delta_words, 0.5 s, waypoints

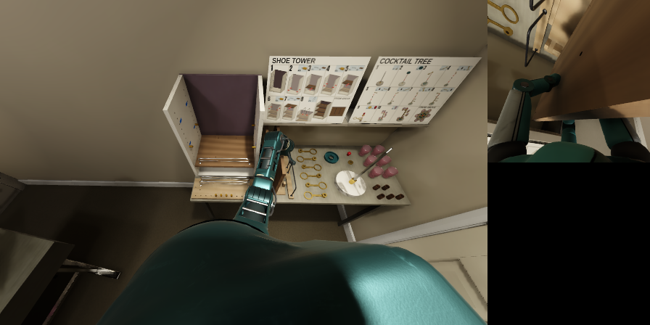R 179 699 549, -6 88 46, -100 -6 -1, 7, tips 0 -23 153, 5 3 151, -6 3 147. Base. Head -23 56. Camera 931, 0 83 56, 100 0 0

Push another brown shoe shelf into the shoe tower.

R left 2 up 17 near 67 tipaway 0 open 24t500536477i465480462m526485475 B500500500
